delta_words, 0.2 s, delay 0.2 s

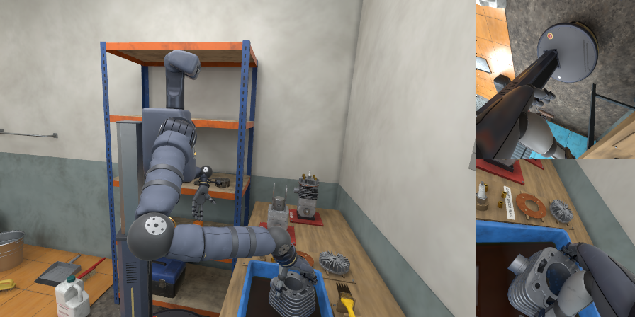R 189 510 630, 0 100 0, 79 1 61, 96, tips 17 -11 123, 20 113 119, 3 112 124, -13 111 119, -28 104 102. L -134 483 1114, 42 40 -81, 60 -80 -9, 96, tips 15 12 123, 21 -106 124, 4 -106 125, -13 -107 122, -28 -104 102. Base. Camera 602, 1 18 98, 100 -5 0

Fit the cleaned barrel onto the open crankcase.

R right 2 up 21 away 1 tipaway 0 close 2t500545500i501475506m501481502r500492502l499500500 L right 0 B500500500
